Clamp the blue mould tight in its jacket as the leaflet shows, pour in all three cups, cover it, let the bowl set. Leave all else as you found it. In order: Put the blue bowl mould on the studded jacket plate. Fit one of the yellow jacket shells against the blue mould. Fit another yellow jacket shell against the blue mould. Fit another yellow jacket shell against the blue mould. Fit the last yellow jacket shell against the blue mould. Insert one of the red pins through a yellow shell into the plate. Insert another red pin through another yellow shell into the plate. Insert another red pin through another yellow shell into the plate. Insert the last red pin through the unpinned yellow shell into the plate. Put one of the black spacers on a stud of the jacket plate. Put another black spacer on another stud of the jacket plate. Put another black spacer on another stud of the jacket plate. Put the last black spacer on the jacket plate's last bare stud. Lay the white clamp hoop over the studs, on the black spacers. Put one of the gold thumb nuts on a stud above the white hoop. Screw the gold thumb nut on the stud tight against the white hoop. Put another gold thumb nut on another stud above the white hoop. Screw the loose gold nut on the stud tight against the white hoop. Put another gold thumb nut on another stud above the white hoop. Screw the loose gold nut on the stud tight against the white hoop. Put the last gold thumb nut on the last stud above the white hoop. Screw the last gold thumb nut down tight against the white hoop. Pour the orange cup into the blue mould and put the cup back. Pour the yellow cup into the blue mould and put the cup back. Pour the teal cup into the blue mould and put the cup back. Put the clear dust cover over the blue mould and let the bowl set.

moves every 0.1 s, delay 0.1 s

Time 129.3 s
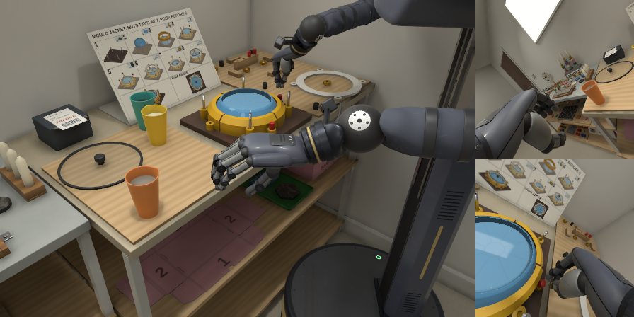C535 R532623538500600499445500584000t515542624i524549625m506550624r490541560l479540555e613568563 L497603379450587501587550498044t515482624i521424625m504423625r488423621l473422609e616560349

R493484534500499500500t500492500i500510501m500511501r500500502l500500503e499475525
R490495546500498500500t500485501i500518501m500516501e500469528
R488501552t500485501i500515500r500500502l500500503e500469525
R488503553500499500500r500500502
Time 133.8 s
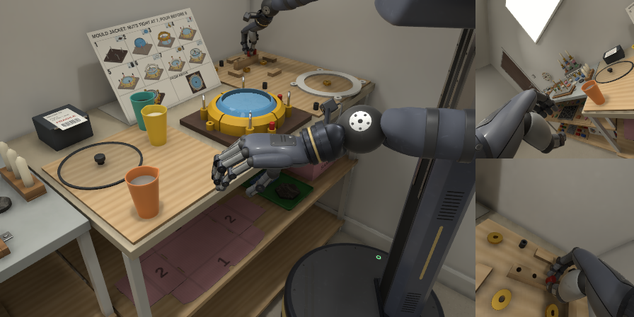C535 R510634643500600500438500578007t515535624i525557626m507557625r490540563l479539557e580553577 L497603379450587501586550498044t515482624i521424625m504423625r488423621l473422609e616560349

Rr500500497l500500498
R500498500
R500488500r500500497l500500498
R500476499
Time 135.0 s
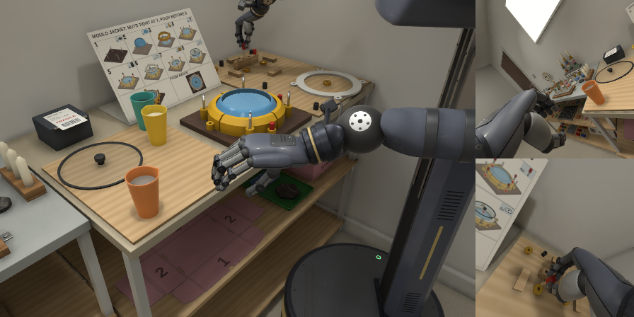C535 R503618616500600501435500576007t515535624i525556626m505556625r490541557l478541551e595545583 L497603379450587501586550498044t515482624i521424625m504423625r488423621l473422609e616560349

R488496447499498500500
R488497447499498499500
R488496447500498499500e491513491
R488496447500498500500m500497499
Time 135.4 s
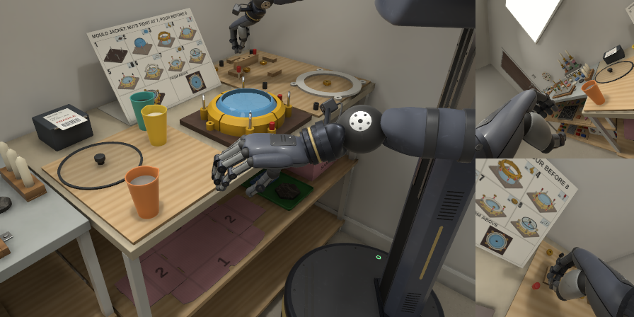C535 R498617593500600500433500575000t516543622i523552624m505552623r490543556l478541551e594551580 L497603379450587501586550498044t515482624i521424625m504423625r488423621l473422609e616560349

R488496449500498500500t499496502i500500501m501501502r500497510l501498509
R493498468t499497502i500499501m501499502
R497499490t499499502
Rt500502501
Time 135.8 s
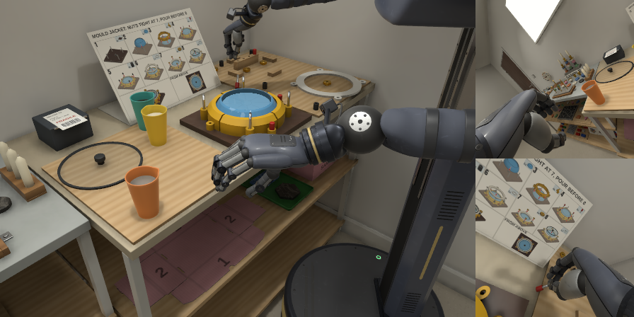C535 R494615575500600501432500573000t515540624i523552625m506551625r490540565l479539559e590557575 L497603379450587501587550498044t515482624i521424625m504423625r488423621l473422609e616560349

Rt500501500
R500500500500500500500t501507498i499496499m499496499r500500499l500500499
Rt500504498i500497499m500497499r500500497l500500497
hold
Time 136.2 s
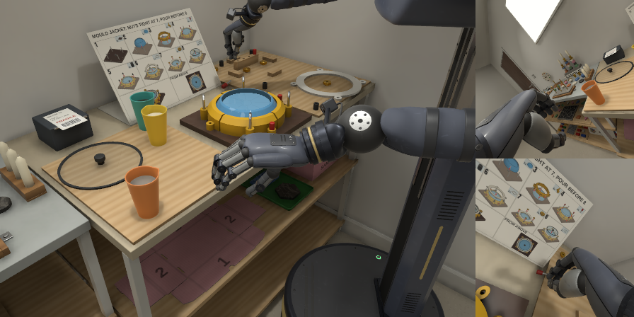C535 R494615576500600500432500573000t515541624i523551626m506550625r490540565l479539559e589557575 L497603379450586501586550498044t515482624i521424625m504423625r488423621l473422609e616560349

Rr500500497l500500497
R500501501501500500500t500503499m500499499
R497506502503498499500t500498500i500504501m500504500r500501500l501500500
R494512503506497498500t500491500i500511500m500512500r500500502l500500502
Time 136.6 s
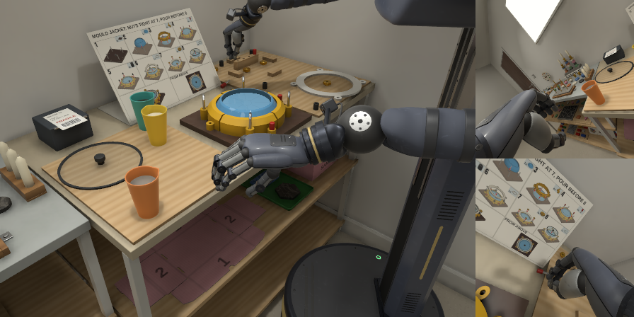C535 R494616576501600502432499573000t515541624i524550625m507550625r490540562l479539556e589557575 L497603379450587501586550498044t515482624i521424625m504423625r488423621l473422609e616560349

R491518504510495497500t500487500i501516500m500515500r500501504l500500504
R490523504513493497500i500512499m500512500r500500502l500500502
R488524505514493497500i500507500r500500502l500500501
R489525506514493496500
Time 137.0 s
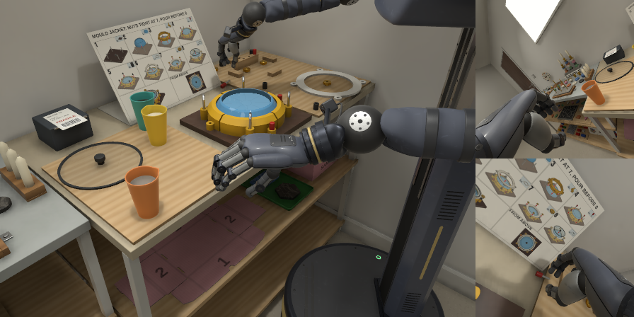C535 R490624578504598517425492566021t515529624i524565625m507565625r490540565l479539559e585561571 L497603379450587501586550498044t515482624i521424625m504423625r488423621l473422609e616560349

R489525506513493497500l500500501
R490523505512494497500
R492517503510495498500
R495511502507496499500
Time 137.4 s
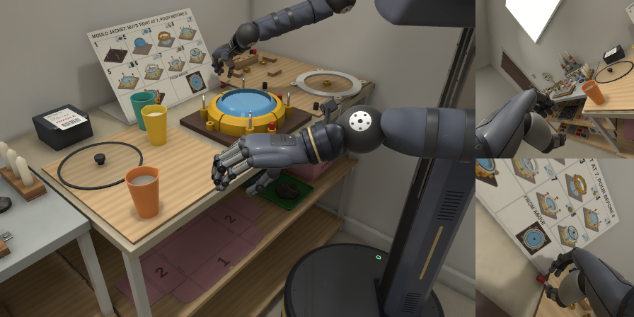C535 R486633581507594534420485557024t515528624i524566625m507566625r490540566l479539560e578566565 L497603379450587501586550498044t515482624i521424625m504423625r488423621l473422609e616560349

hold
R500501500
R500500500
hold
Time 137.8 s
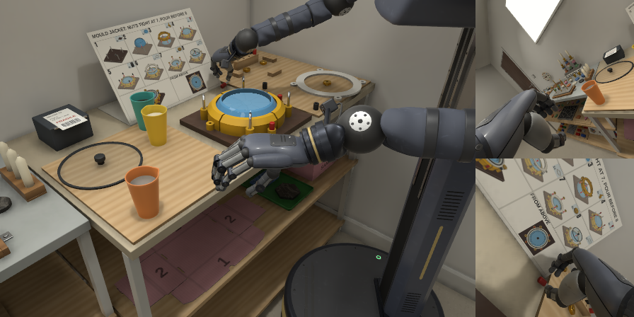C535 R484636582507591540417482554024t515528624i524566625m507566625r490540566l479539560e576567563 L497603379450587501586550498044t515482624i521424625m504423625r488423621l473422609e616560349

hold
L500501500
Re499500503 L500503500e500503500
Re500502504 L500506500e500506500
R500499500e501505504 L500508500e500508499
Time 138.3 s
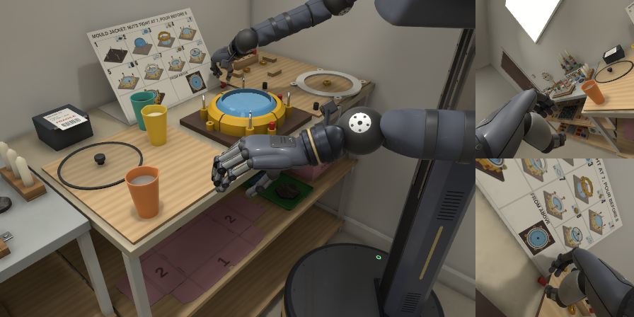C535 R484636582507591540417482554024t515528624i524566625m507566625r490540566l479539560e576567563 L497604379450586501586550498044t515482624i521424625m504423625r488423621l473422609e616560349

Re502507504 L500509500e500510499
Re502508505 L500511500e500512500
Re502509505 L500512500e500513500
R500499500e502510506 L500514500e500514500
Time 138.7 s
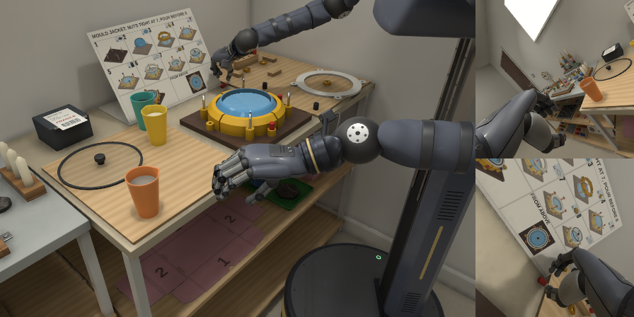C535 R484636582507591540417482554024t515528624i524566625m507566625r490540566l479539560e577570565 L497609379450587501587550498044t515482624i521424625m504423625r488423621l473422609e616565349

Re502511506 L500516500e500516499
Re501512507 L500518500e500518499
Re501513507 L500519500e500519500
Re501513507 L500519500e500520500
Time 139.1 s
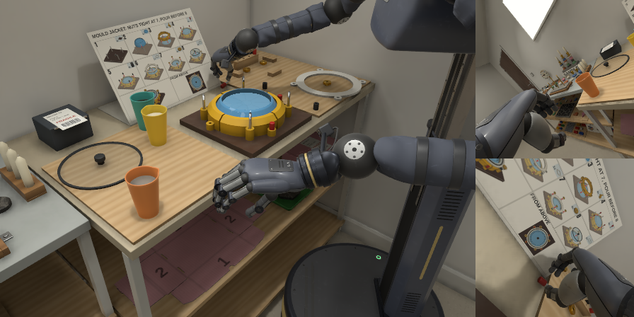C535 R484636582506591540417482554024t515528624i524566625m507566625r490540566l479539560e578575568 L497616379450586501586550498044t515482624i521424625m504423625r488423621l473422609e616572349

Re501514507 L500520500e500520500
Re501514506 L500521500e500521500
R500499500e500514506 L500522500e501521501
Re500514506 L501522500e501521501
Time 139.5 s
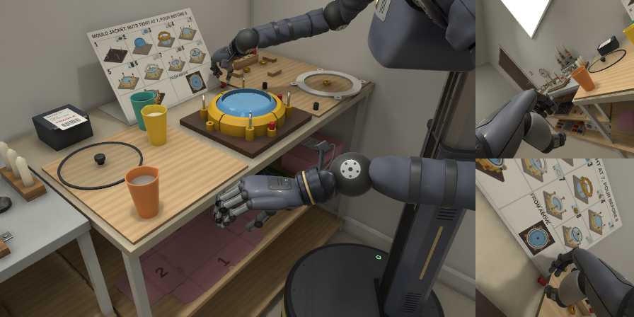C535 R484636582506591540417482554024t515528624i524566625m507566625r490540566l479539560e579581571 L497625379450586501586550498044t515482624i521424625m504423625r488423621l473422609e616581350

Re499514506 L501522500e501521501
Re499514505 L500522500e500521501
Re499514505 L500522500e500521501
Re499514505 L500522500e500521500
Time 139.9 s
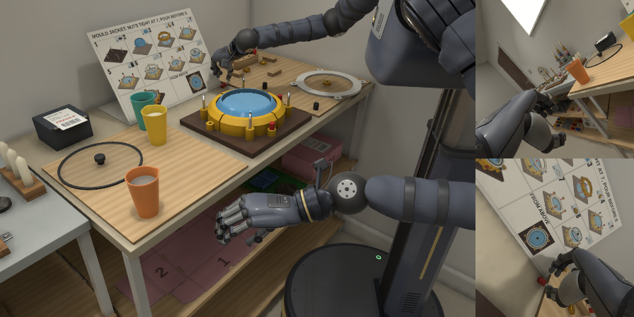C535 R484636582506591540417482554024t515528624i524566625m507566625r490540566l479539560e579587573 L497635379450586501586550498044t515482624i521424625m504423625r488423621l473422609e616590350

Re498514505 L500521500e500521500
R500500500e498514504 L500519500e500520499
Re498514504 L500518500e500519499
Re498514504 L500518500e500519498
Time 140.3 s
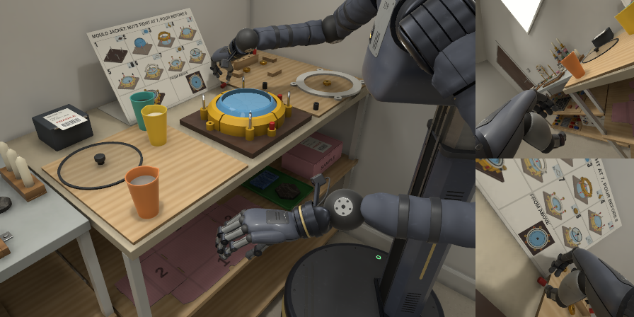C535 R484636582506591540417482554024t515528624i524566625m507566625r490540566l479539560e578593576 L497644379450586501586550498044t515482624i521424625m504423625r488423621l473422609e616599350

Re497514504 L500517500e499519497
Re497512503 L500515500e500516498
R500500500e498510502 L500512500e500513499
Re498508502 L500511500e500511500
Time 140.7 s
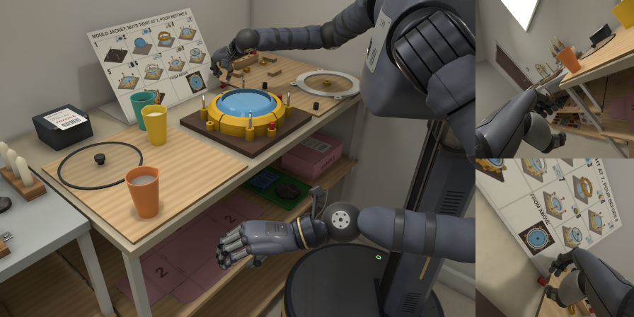C535 R484636582506591540418482554024t515528624i524566625m507566625r490540566l479539560e578599577 L497651379450587501586550498044t515482624i521424625m504423625r488423621l473422609e616607349

R500501500e498507501 L500510500e500510500
Re498505501 L500508500e500507500
L500505500e500505500
L500503500e500503501
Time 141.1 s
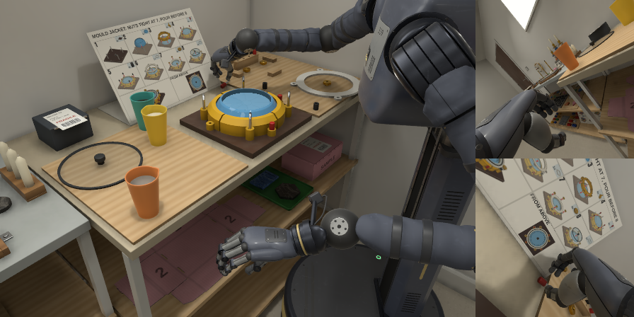C535 R484636582507591540417482554024t515528624i524566625m507566625r490540566l479539560e577602578 L497655379450586501586550498044t515482624i521424625m504423625r488423621l473422609e616612349

Le500502501
hold
hold
R500501501
R499507505500500499500
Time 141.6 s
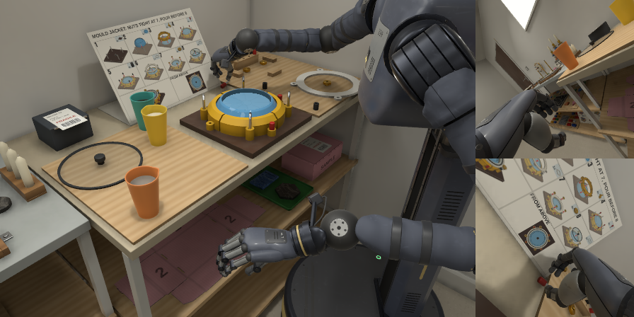C535 R484636582507591540418482554024t515528624i524566625m507566625r490540566l479539560e577603578 L497656379450587501586550498044t515482624i521424625m504423625r488423621l473422609e616612349

R499512508
R499515509 L500501500
R499515509
R500512505
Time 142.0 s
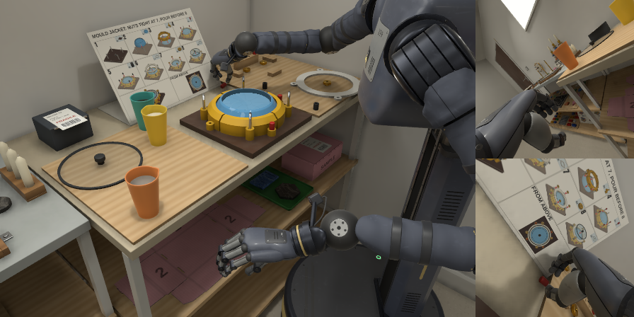C535 R484640585508591540417483554024t515528624i524566625m507566625r490540566l479539560e578603578 L497656379450587501586550498044t515482624i521424625m504423625r488423621l473422609e616612349

R501510501t500503500i500496500m500496500
R502510499t500504500m500495500
R503509499i500495500
R502505500t500503500i500495500m500495500
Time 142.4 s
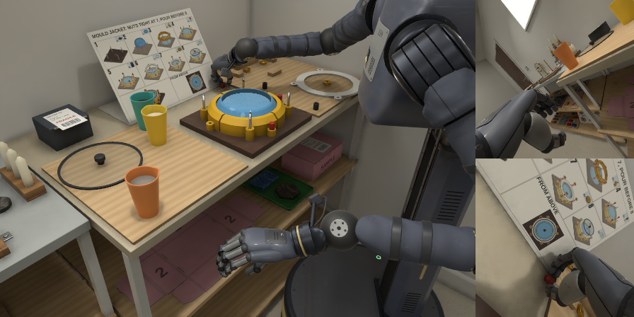C535 R484645586507591540417483554019t515530624i524563625m507563625r490540566l479539560e579604577 L497656379450587501586550498044t515482624i521424625m504423625r488423621l473422609e616613349

R500502500t500503500i500495500m500495500
Ri499495500m500501500
Rt500501500i499499500m499499500
Rt501506498i499498498m499497498r500500499l500500498
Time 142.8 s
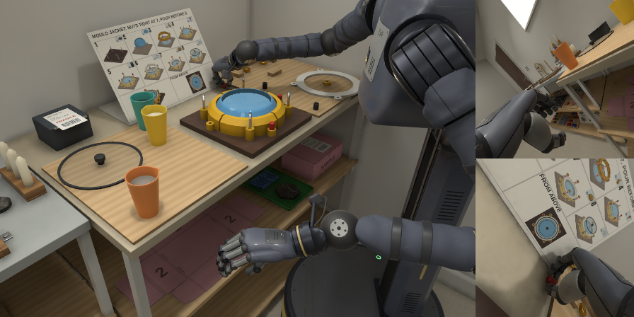C535 R484646586507591540417483554013t515532624i524559626m507560626r490540566l479539560e579605577 L497656379450586501586550498044t515482624i521424625m504423625r488423621l473422609e616613349

Rt501511497i499495498m499494498r500500497
Rt501512497i499494498l501500497
Rt501511497m500494498r500500497
Ri499493498r500500497l501501497
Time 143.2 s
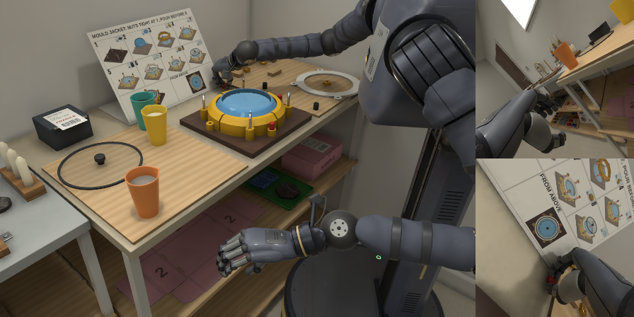C535 R484647586507591540417483554011t515534624i524559625m506559625r490540564l479539558e579605577 L497656379450587501586550498044t515482624i521424625m504423625r488423621l473422609e616613349

hold
Rr500500497l500500498
Rr500500497l500500498
R500499500
R500491498r499501498l500501498
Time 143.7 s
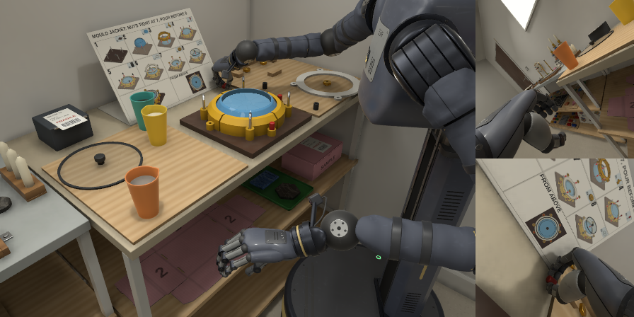C535 R484646586507591540417483554010t515533624i524558625m506559625r491540559l479540554e579605577 L497656379450587501586550498044t515482624i521424625m504423625r488423621l473422609e616613349

R500482496
R500476496
R500476497500501500500t502511496r500501499l500501498
R501480501499502503500
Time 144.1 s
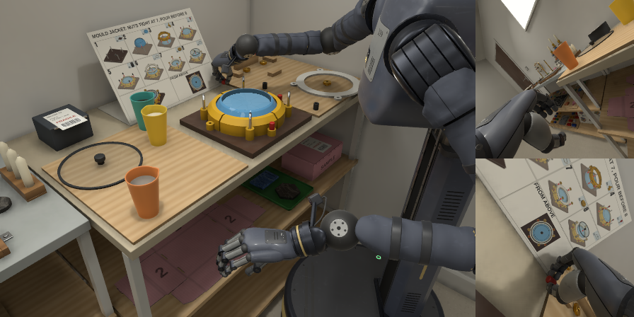C535 R485640585507591540417483554010t515533624i524558625m506558625r490541558l478541552e578603578 L497656379450587501586550498044t515482624i521424625m504423625r488423621l473422609e616613349

R503485506497504507500
R506490511495506511500r500501499
R507493514494507514500
R508495515493508515500e522491508
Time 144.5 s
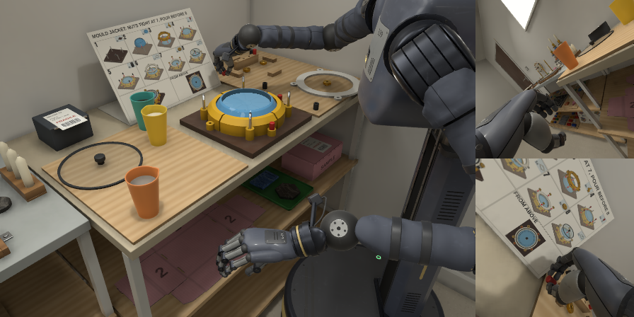C535 R485633587500593536423477559010t515533624i524558625m506558625r490542556l478542551e581601580 L497656379450587501587550498044t515482624i521424625m504423625r488423621l473422609e616613349

R508495517494508515500
R508496518494508515500
R508496518493508515500
R508496518493508515500
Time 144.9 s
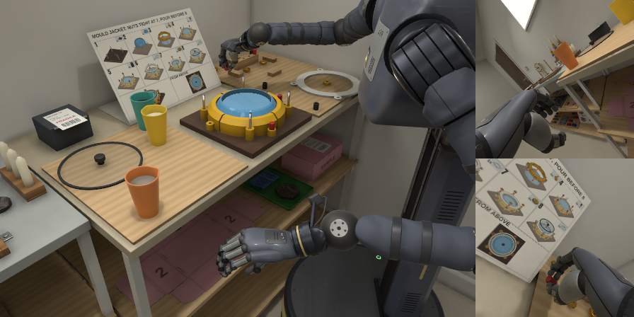C535 R488631594483594528437468570010t515533624i524558625m506558625r490542556l478542551e591597583 L497656379450587501586550498044t515482624i521424625m504423625r488423621l473422609e616612350

R509497518494509515500
R509497517494509515500
R508497517494508515500
R508497518494508515500
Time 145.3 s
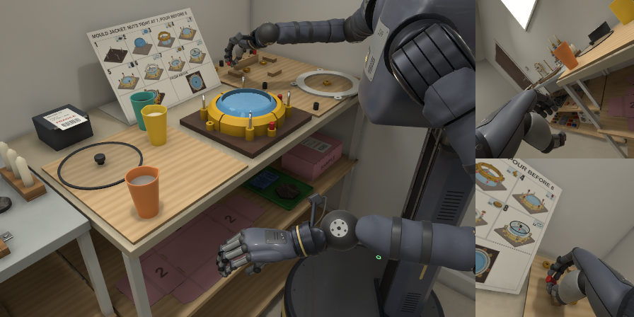C535 R491629601464591522455463581010t515533624i524558625m506558625r490542556l478542551e600596584 L497656379450587501586550498044t515482624i521424625m504423625r488423621l473422609e616612350

R509497518494508515500e516504496
R509497517494509515500e515507494
R508498517493509515500e514514490
R508498517493508515500e512517488
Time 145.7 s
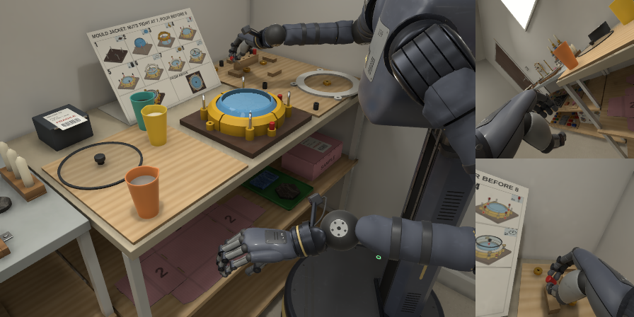C535 R494628609447582519474462589010t515533624i524558625m506558625r490542556l478542551e608597582 L497656379450587501586550498044t515482624i521424625m504423625r488423621l473422609e616613350

R508497517494508515500
R508497517494508515500
R508498517494508515500
R508498516494509515500
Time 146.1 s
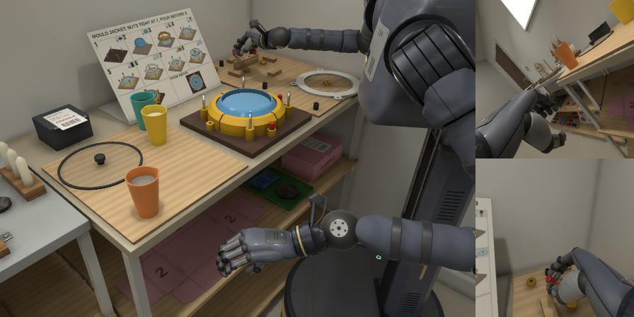C535 R497626616431570519493468595010t515533624i524558625m506558625r490542556l478542551e612605576 L497656379450587501586550498044t515482624i521424625m504423625r488423621l473422609e616613349

R507498516494509515500
R507498516494508515500e500518484
R507497516494508516500e499516485
R508498517493508516500t500511497r500501500e496518483
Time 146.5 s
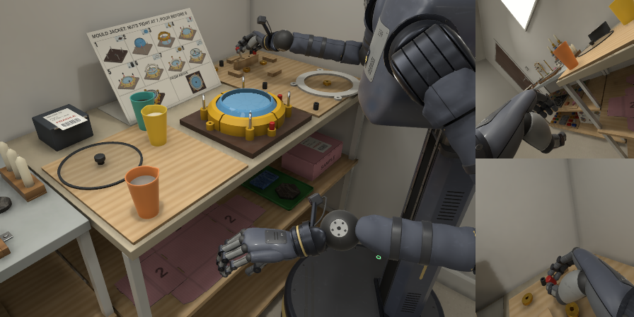C535 R500625624419555522512478597010t515533624i524558625m506558625r490542556l478542551e613614569 L497656379450587501587550498044t515482624i521424625m504423625r488423621l473422609e616613349

R507498516493508515500e493519482
R507498516494509515500e491517483
R506498516494509515500e489516484
R505500513494507513500e489515484
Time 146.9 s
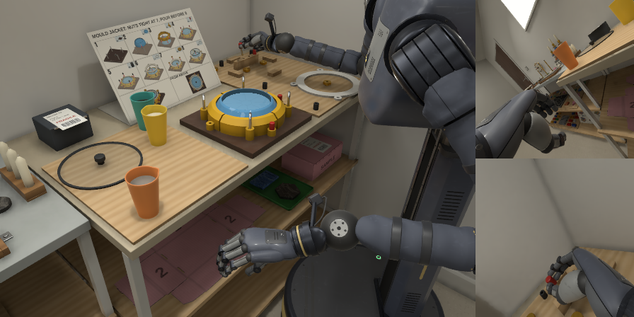C535 R503623631412537528527492596010t515533624i524558625m506558625r490543556l478542551e611621562 L497656379450587501586550498044t515482624i521424625m504423625r488423621l473422609e616613349

R504502509495506511500e489513485
R503506507498504507500
R502510504499502503500
R501507502
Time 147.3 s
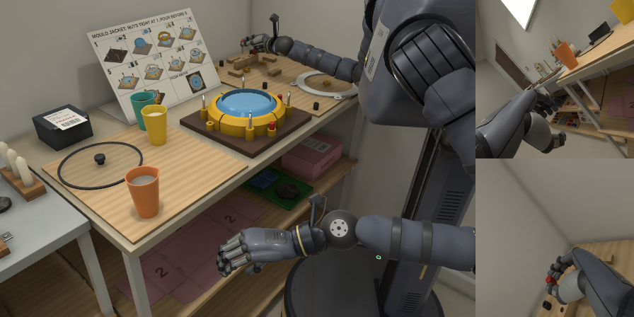C535 R505624636409525534536504593010t515533624i524558625m506558625r490543556l478542551e606627556 L497656379450587501586550498044t515482624i521424625m504423625r488423621l473422609e616612350

hold
hold
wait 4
R502503500
R504505499
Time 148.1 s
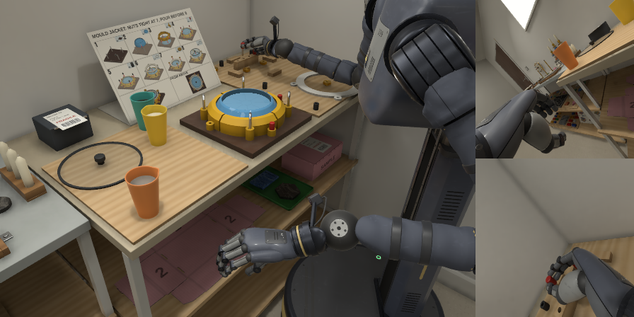C535 R505626636409524534537504593010t515533624i524558625m506558625r490543556l478542551e606628555 L497656379450587501586550498044t515482624i521424625m504423625r488423621l473422609e616613350

R503506499
R501506500t502512497m500496499
R500506500
R500505499
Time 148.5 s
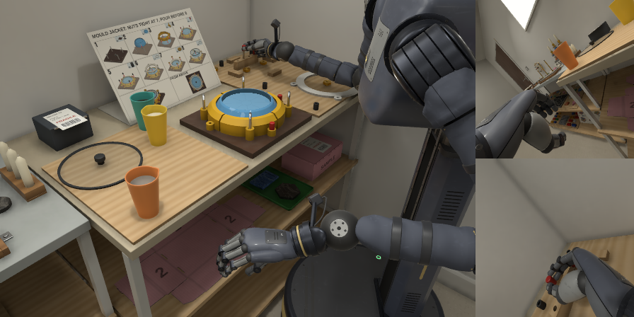C535 R506628636409524535537504593010t515533624i524558625m506558625r490543556l478542551e606629553 L497656379450587501586550498044t515482624i521424625m504423625r488423621l473422609e616613350

R500504500
hold
R500500500
hold
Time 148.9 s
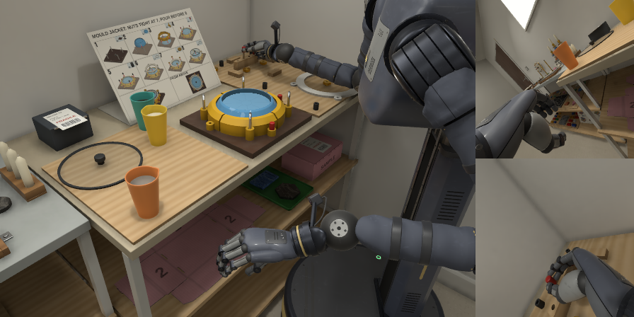C535 R506630636409524534537504593010t515533624i524558626m506558625r490543556l478542551e606629552 L497656379450587501586550498044t515482624i521424625m504423625r488423621l473422609e616613350

hold
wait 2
R500502500
R500504500t501509497i499495498m500497498
R500506500t500503499i500498499m500499499
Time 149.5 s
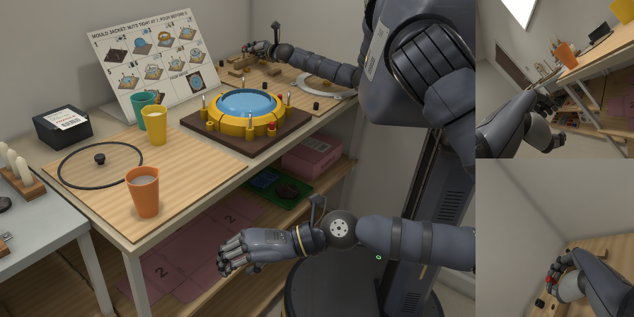C535 R506630636409525534537504593010t515533624i524558625m506558626r490543556l478542551e606629552 L497656379450587501586550498044t515482624i521424625m504423625r488423621l473422609e616613350

R500505500t500499500i500501500m500501500
R500503500t500498500i500502500m500502500
Rt500497500i500503500m500503500
Rt500496500i500504500m500504500
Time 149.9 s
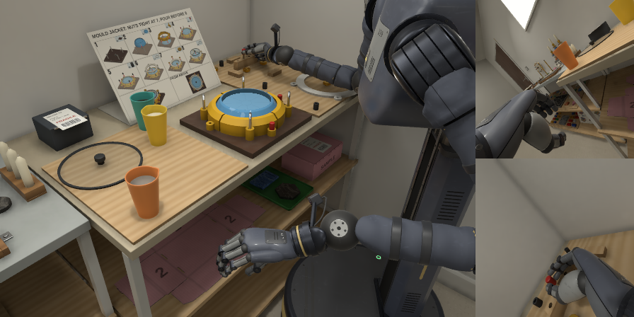C535 R506632636409524534537504593013t515532624i524560626m507560625r490543556l478542551e605630551 L497656379450587501586550498044t515482624i521424625m504423625r488423621l473422609e616613350

Rt500495500i500507500m500507500r500498503l500498504
Rr500498506l500499503
Rr500498506l501498506
Rr500500502l501499503
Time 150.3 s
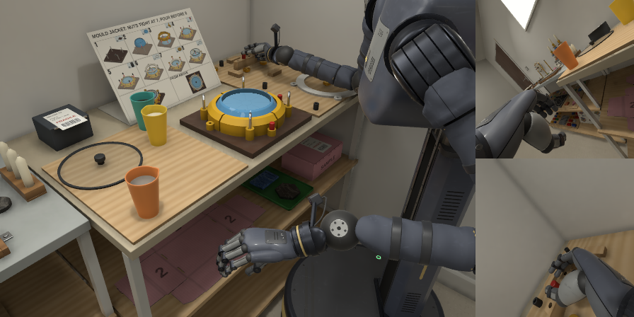C535 R506632636409524535537504593025t515527624i524566625m507566625r490541559l478540553e605630551 L497656379450587501586550498044t515482624i521424625m504423625r488423621l473422609e616613350

Rr500500502l500500502
Rr500500502l500500502
hold
Rr500500502
Rr500500502l500500502
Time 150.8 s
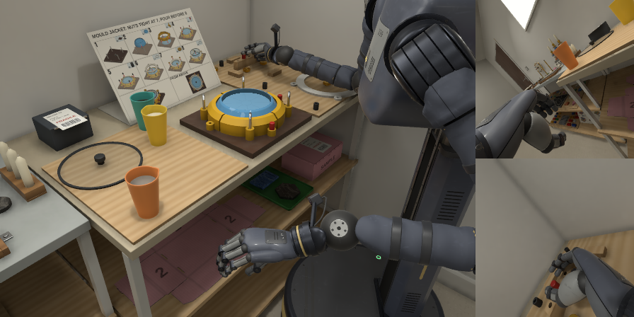C535 R506632636409524534537504593027t515526624i524568625m507567625r490541564l478539558e605630551 L497656379450587501586550498044t515482624i521424625m504423625r488423621l473422609e616613350

R500498500
R499489499
R498480497500500499500e506492512
R496479494501500494500
R493483489501499488500
